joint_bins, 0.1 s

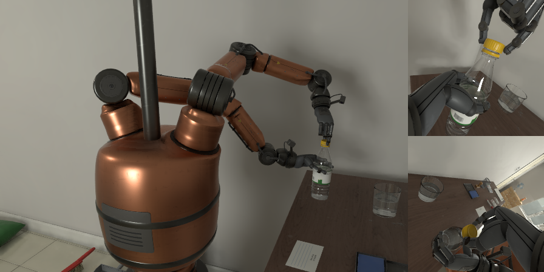R joints -13 80 -90 89 36 72 100, 357 -469 219, 1 -1 -100, -95 -31 0, 19, tips 12 17 105, 13 60 105, 5 37 53, -8 36 47. L joints -50 108 1 53 158 38 -104, 348 -478 113, -29 -90 -34, -95 31 -1, 41, tips 13 -16 104, 18 -69 105, 3 -69 105, -10 -73 102. Torso joints 243. Camera -902 -571 617, 87 39 -30, 40 -91 -3

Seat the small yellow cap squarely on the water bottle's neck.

128 128 128 128 128 128 128 79 128 128 128 128 130 128 128 127 131 128 127 131 128 128 128 128 128 128 128 83 128 128 128 128 128 128 128 128 128 128 128 128 128
